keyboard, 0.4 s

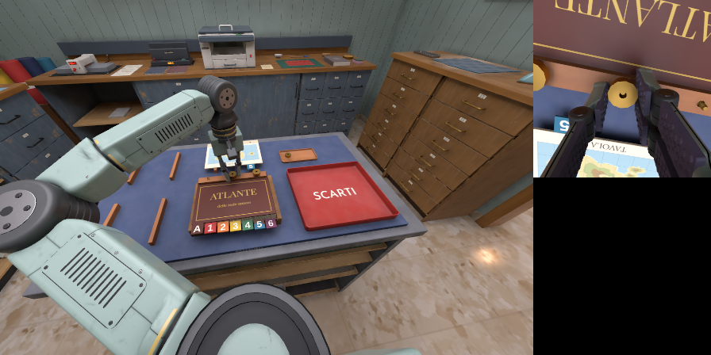R -112 398 423, 0 100 1, -93 0 -36, 24. Base. Camera 1350, 0 71 71, 100 0 0

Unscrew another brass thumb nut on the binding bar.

> q43 x9
